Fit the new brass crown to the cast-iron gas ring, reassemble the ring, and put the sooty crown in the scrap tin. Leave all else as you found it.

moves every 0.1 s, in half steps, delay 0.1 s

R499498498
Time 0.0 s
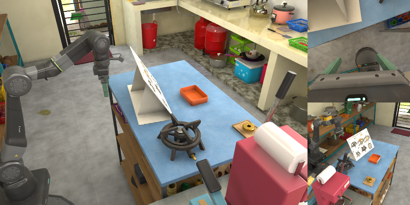C535 R441657505500600500514500401110e358624474

R499496498
R497490500e500492500
R497482500e499480498
R497472500e499472498
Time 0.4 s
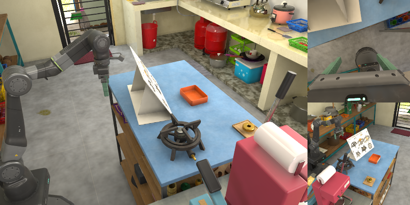C535 R441655506500600500514500401110e358622474

R499466498e499466498
R499458498e500460500
R497450497e500458500
R497446497e501460502
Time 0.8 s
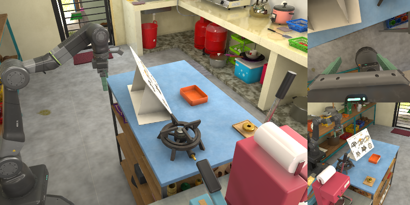C535 R441646505500600500514500401110e358614474

R499450498e501460502
R497456500e500458500
R497458500e499458498
R499458498e500458500
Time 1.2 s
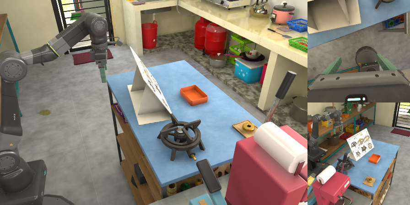C535 R441636505500600500514500401110e358605474

R499456498e500458500
R499454498e500458500
R497456500e499458498
R497458500e499458498
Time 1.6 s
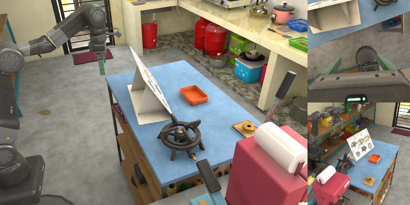C535 R441627506500600500514500401110e359596474

R497458497e499458498
R497456497e500458500
R499458498e500458500
R497456500e500458500
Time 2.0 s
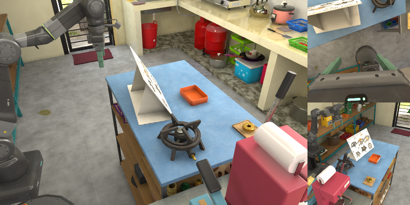C535 R441618505500600500514500401110e358587474

R497458500e499458498
R497456497e499458498
R497456497e500458500
R499458498e499458498
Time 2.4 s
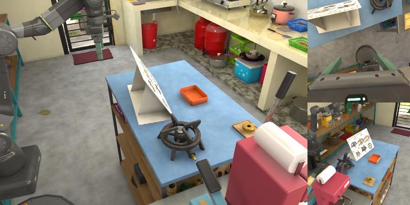C535 R441608505500600500514500401110e358578474

R497458500e500458500
R497458500e500458500
R497456497e500458500
R497456497e500458500
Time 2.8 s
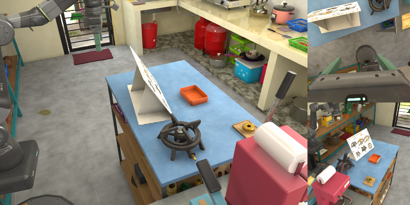C535 R441599505500600500514500401110e358568474

R499456498e500458500
R497458500e500458500
R497458500e499458498
R496462498e499458498
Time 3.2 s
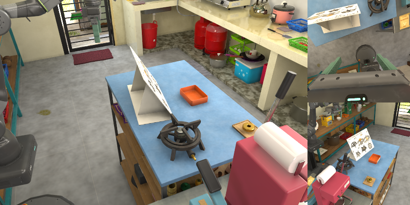C535 R441590506500600500514500401110e358559474

R497468497e496458498
R497478497e496468498
R499486498e499482498
hold
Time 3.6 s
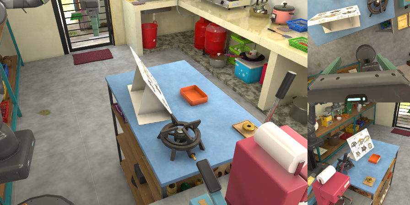C535 R441586505500600500514500401110e358553474

hold
hold
hold
B502500500
B508499498
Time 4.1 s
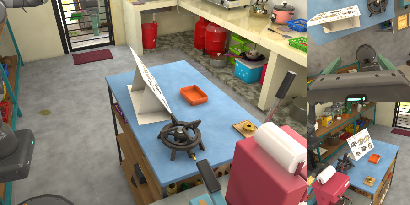C535 R441586506500600500514500401110e358553474

B518497494
B528495491
B538493488
B547491485
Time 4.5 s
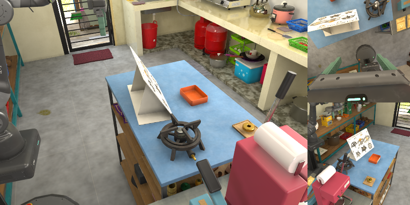C535 R453585503500600500512500401110e370553473

B554490483
B560489481
B564488480
B566487479
